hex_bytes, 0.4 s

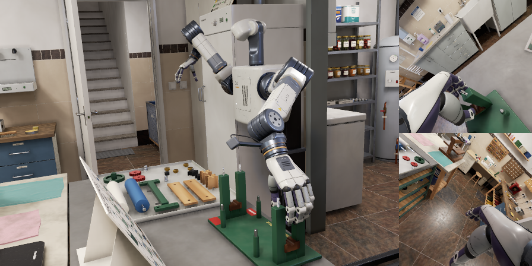R -82 121 2203, 0 100 0, -93 0 -36, 96, tips 15 -12 123, 21 106 124, 4 106 125, -13 107 122, -28 104 102. L 178 370 779, 0 100 1, -33 0 94, 40, tips 15 -19 124, 21 -74 125, 4 -75 126, -12 -75 121, -28 -77 109. Base. Camera 501, -1 20 98, 100 6 0

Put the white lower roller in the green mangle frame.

8008008008008008000008008008008008008008008008008008008008008008007F8809545800800800941800800800800800800800800800800800800800800800800800800
